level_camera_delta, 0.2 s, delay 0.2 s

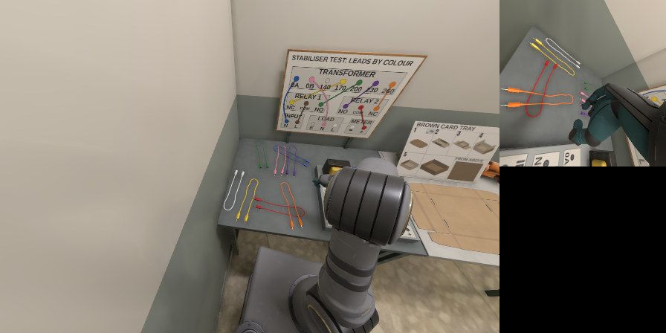R 292 570 353, 10 99 9, -74 2 67, 13, tips 14 22 90, 14 57 91, 5 37 62. Base. Camera 765, 0 77 64, 100 0 0

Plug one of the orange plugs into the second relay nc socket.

R477549489470454519499t500500500i500500500m500500500 B500500500
